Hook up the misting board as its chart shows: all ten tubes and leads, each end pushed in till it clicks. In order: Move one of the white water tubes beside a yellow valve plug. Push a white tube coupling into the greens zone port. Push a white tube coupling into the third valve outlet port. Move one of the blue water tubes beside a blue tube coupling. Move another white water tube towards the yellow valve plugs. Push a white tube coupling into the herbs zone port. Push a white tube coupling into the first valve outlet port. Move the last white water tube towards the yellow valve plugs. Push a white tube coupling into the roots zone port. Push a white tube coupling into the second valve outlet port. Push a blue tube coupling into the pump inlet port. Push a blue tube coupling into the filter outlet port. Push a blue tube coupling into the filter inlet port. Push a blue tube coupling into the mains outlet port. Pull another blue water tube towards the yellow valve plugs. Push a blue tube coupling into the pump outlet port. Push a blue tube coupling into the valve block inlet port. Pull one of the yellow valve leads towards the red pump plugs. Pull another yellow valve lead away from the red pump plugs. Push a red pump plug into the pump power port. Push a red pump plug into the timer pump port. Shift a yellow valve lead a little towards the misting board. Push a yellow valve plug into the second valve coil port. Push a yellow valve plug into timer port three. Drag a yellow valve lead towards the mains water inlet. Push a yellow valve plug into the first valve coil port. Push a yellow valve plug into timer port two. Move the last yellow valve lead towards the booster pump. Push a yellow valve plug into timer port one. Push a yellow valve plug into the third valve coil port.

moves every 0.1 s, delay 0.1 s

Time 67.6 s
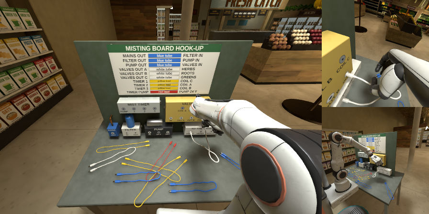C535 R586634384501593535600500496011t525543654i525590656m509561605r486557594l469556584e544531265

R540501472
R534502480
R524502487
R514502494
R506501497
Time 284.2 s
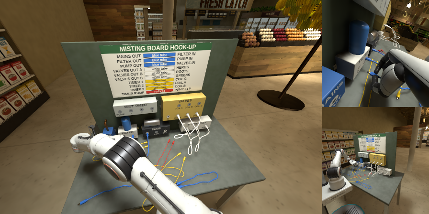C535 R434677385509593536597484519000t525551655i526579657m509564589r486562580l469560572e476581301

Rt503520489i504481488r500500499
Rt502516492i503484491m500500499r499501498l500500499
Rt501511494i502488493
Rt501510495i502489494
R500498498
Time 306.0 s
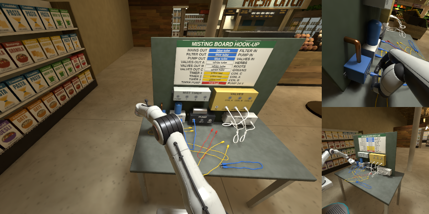C535 R502677445501591542600501496000t523552654i526579657m510564588r485561579l468559572e509578330

R501498494
R501498495t504521488i504480488
Rt503517491i503484491m500500499r500501499l500501499
Rt503512494i503488494
Ri502488494
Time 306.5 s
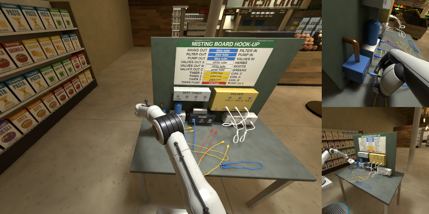C535 R502676443501591542600501496000t524551654i526579657m510564588r486562579l468560571e509577329

Rm500500501l501500501
hold
Rt502514493i503487493l501499501
hold
Rr500499500
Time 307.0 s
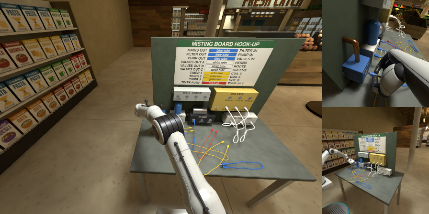C535 R502677443501591542600501496000t525551654i527579657m510564589r486562579l468560572e509577329

Rt502515492i502486492
hold
Rt502516492i501485492
R501498498504499500500i501484491
R501498498507498500500t503517491
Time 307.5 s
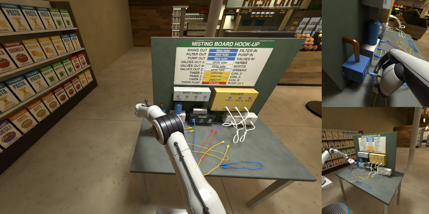C535 R502676443501590543600501496000t524551654i526579657m510564589r486561579l468559572e509576328

R501498500505498500500t504519490i504482490
R501499503t503521488i504480488
R501499504t504522488
R501499503
R501498503i504478487
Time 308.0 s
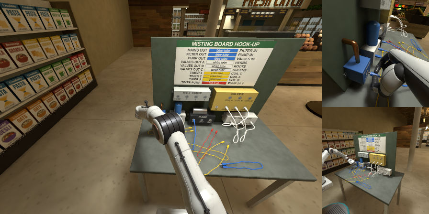C535 R502676444500588548600501498000t525552654i527579657m510564589r486561579l468559572e510575328

hold
hold
hold
R501498498
R500498494
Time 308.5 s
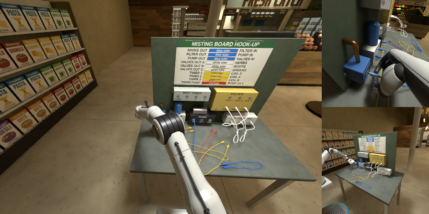C535 R502676445500588548600501498000t524552654i526579657m510564589r486561579l468559572e510575328

R501499494
R501499496
hold
hold
R501499501494503500500
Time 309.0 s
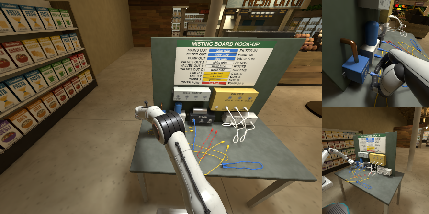C535 R502676443500588548600501498000t525551654i526579657m510564589r486561579l468559572e510574327

R501499502488505500500
R501500503491503501500
R501500503
R502499503500500500500
R501499503
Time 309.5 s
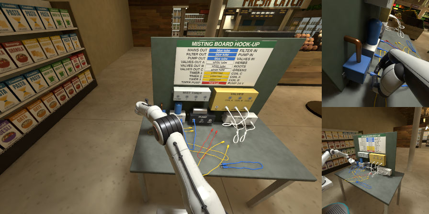C535 R503677444502593537600500493000t525551654i526579657m510564589r486561579l468559572e509581331

R501499502
hold
hold
R501499503499501500500
R501498506499502500500
R501498508499503500500
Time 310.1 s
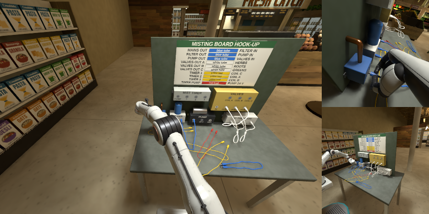C535 R502677445503593537600500492000t525551654i526579657m510564589r486561579l468559572e509584333

R501499508499504501500
R502499508499504501500
R502499509500503500500
R502499510
R502500508t505522488i505478486
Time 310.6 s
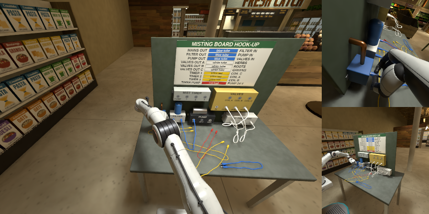C535 R502677448505593535599500486000t523552654i526579657m510564589r486561579l468559572e508591336

R502499506500500500500
R502499506
hold
hold
R502499502
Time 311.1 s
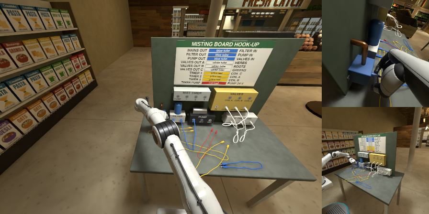C535 R502676449505593535599500485000t522552654i526579657m510564589r486561579l468559572e508592336

R501499499t504517492i504483490
R501499498500500500500t501506497i501494497
Rt499500500i500501500
Rt500499500
Rt500498500i500502500
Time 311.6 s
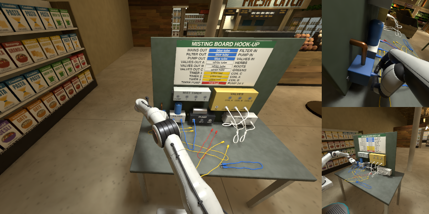C535 R502676448505593536599500486001t522551654i526581657m510564589r486561579l468559572e508590335

Rt501497500i500502500
R501499499t501494500i499507499m500499503r500499502l500499502
Rt501493500i498509499m500499508
Rt501497500i499506500m499499508r500497508l501498507
Rt501499500i500502500m499500509r500498506l501499504
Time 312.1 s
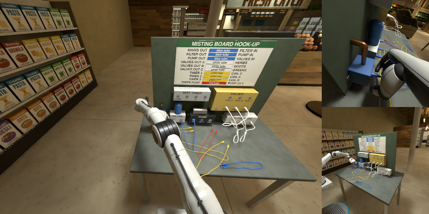C535 R503676448505593535599500486012t523543654i525590656m509563596r486559583l468558575e508590335

Ri500499500m500499508l502498507
Rt501500500m500498506r500500503l501499506
Rm500500503l501499505
Rm500500502r500500503
Rr500500503
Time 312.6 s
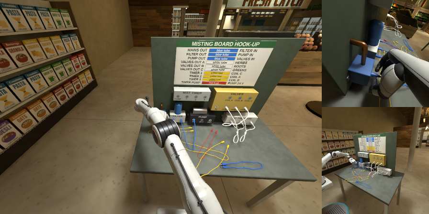C535 R503676448505593535599500486011t524543654i525590657m509562604r486558590l470555584e508590335

R501499498r500500503
R500497493r500500503l500500501
R500495487r500499502
R500493480
R502493474
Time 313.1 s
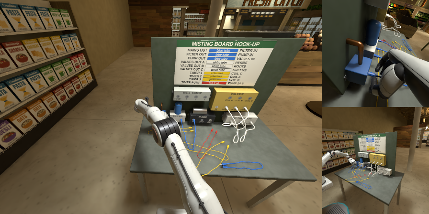C535 R502675443505593536599500486011t524543654i525590656m509561605r486557594l469555585e508584332

R513492467
R526491463499500500500
R538492462498499500500
R547494463497499500500
R553496465497500500500
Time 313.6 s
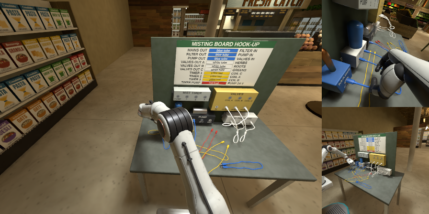C535 R517672424504594535599501488011t524543654i525590656m509561605r486557594l469555585e517561320

R554497467497500500500
R554498468497499500500
R556499469497499499500
R557499469497500499500
R556500470497500499500
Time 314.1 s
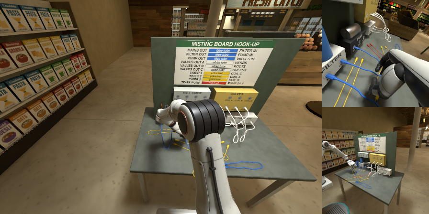C535 R547672408502595531600501490011t524543654i525590656m509561605r486557594l469555585e531547309

R556500471497499499500
R556500472
R556500472498500499500
R556501472497499499500
R557501472
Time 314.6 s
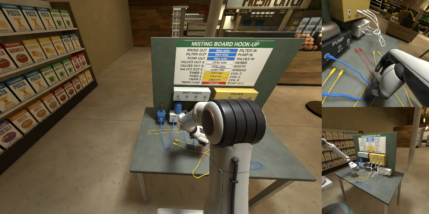C535 R577673392501596527600501493011t524543654i525590656m509561605r486557594l469555585e543540299

R556501473498500499500
R557501473498499499500
R557502473498499499500
R556502474498500499500
R557503474498500499500
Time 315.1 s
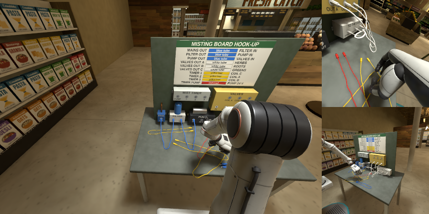C535 R608675378500597523600501495011t524543654i525590656m509561605r486557594l469555585e554538292

R558503474498499498500
R558503474498499498500
R558504475497500499500
R557505475497500499500
R558505475498499498500
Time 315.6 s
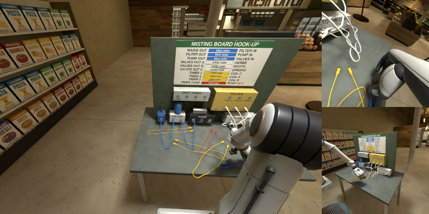C535 R639677364499598519600502498011t524543654i525590656m509561605r486557594l469555585e565540291

R557506476498499498500
R553507478498499498500
R548507480498499498500
R538508485498500498500
R527509490
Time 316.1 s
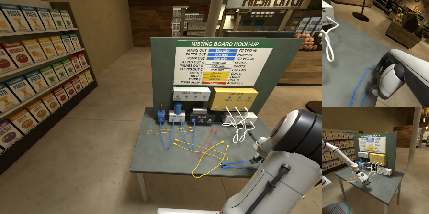C535 R665682353499599515600501501011t524543654i525590656m509561605r486557594l469555585e579545291

R515507495499500498500
hold
hold
hold
R500499500
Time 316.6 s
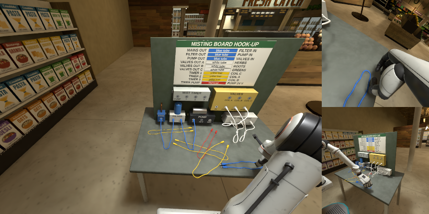C535 R669684351500599515600500501011t524543654i525590656m509561605r486557594l469555585e582547292

hold
hold
R499499501
hold
hold
R501500500
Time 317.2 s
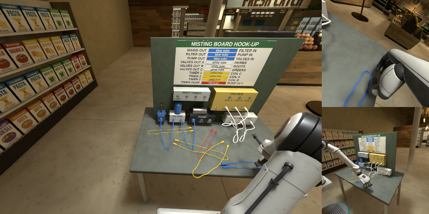C535 R669684352500599514600500501011t524543654i525590656m509561605r486557594l469555585e582547292

R506506506
R511513512
R514517514
R514516513
R508514508
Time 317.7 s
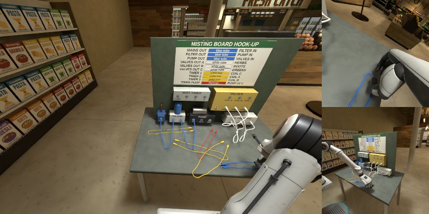C535 R674690357500599514600500501011t524543654i525590656m509561605r486557594l469555585e588554298

R502512503
R500509500
R499507500
hold
hold
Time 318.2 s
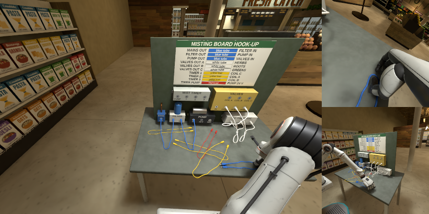C535 R676697359500599514600500501011t524543654i525590656m509561605r486557594l469555585e590557300

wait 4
R499499499
hold
hold
Rt500502500i500497500
R499499499t500505500i500495500
Ri501495500
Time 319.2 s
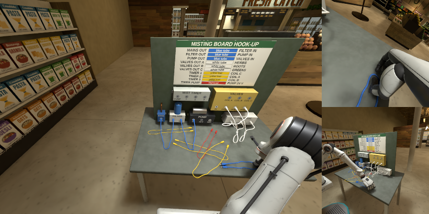C535 R676696358500599514600500501009t524545654i525588657m509561605r486557594l469555585e590557300

Ri501495500
Rt500502500i501495500
Rt500502500i500495500
Rt500503500i500495500
Rt500504500i500495500
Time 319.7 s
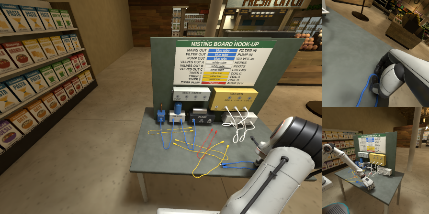C535 R675696358500599514600500501000t524550654i526580657m509561605r486557594l469555585e590557300

Rt500504500i501495500
Rt500504500i501494499
Rt500504500i501494499
Rt500504500i500495499
Rt500499500i500499499
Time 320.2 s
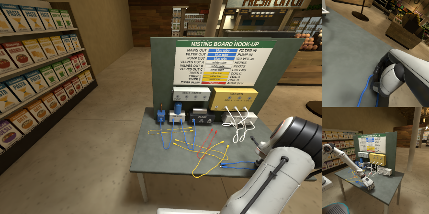C535 R676696358500599514600500501000t524554655i527575658m509561605r486557594l469555585e590556300

Rt501503498i501496497m500501499r500500499l501500499
Rt501505497i502494496m500500496r500500496l501501496
Rt501508497i502492496m500500495r500500496
R499497500t502514493i503485491m500500495r500500496l501501496
R499494500t503522488i504479485m500500495r500500496l501501497
R499489499t503524486i505477484m500500496r500500496l501501497
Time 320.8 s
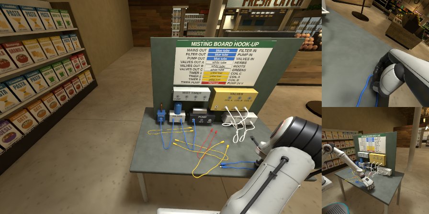C535 R675696358500599514600500501000t524554655i526574657m509562599r486557589l470557580e590556300

R500481499m500500496r500501496l500501497
R502468499t504524486m500500496r500501496l500501497
R504456500m500500496r500501496l500501497
R505450500m500501496r499501496l500501497
R505451499l500501497
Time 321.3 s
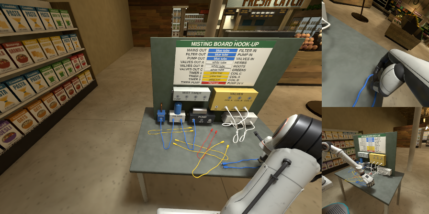C535 R677680358501599515600499500000t524555655i527574657m509562592r486558582l470558575e583548293

R506455499m500502498r499502498
R508458500
R509460501r500502499
R509461500r500502499
R509461500
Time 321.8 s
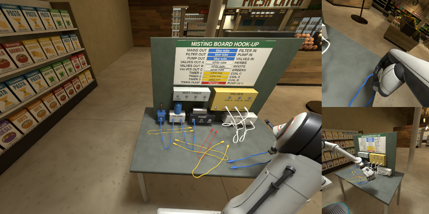C535 R681657359501599515600499500000t524555655i527574657m509564589r486560580l469559572e578543287

R509461500
R511459500
R512458499
R513457499
R513457500
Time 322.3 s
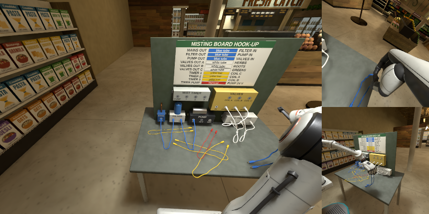C535 R687635358501599514600499500000t524555655i527574657m509564589r486561579l469559572e576541284

R512457500
R511461499
R507475499
R502491500
hold
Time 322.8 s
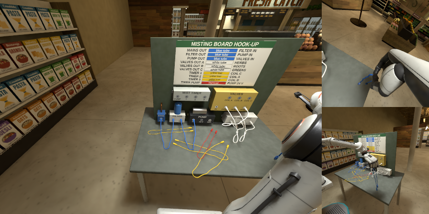C535 R693617359500599514600500500000t524555655i527574657m509564589r486561579l469559572e577542284

hold
hold
R499498499
R500497499
R502496500500501500500
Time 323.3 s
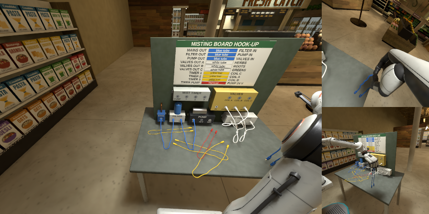C535 R693617359500599514600499501000t524555655i527574657m509564589r486561579l469559572e577542284

R503495501500502500500
R504497501500502500500
R504501501500502499500
R503508500
R497514500500501500500
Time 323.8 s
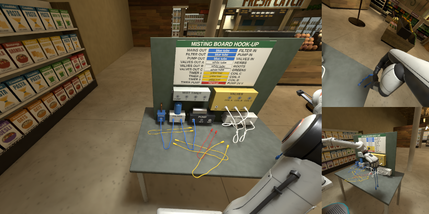C535 R695617359501599514600499497000t524555655i527574657m509564589r486561579l469559572e579543286

R471526500
R444538502500501500500
R431537502
R433531502
R437526502
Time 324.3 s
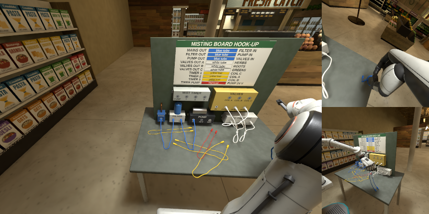C535 R673634360502599515600499496000t524555655i527574657m509564589r486561579l469559572e565537281

R438526502
R442529502
R446533502
R450538502
R457540502
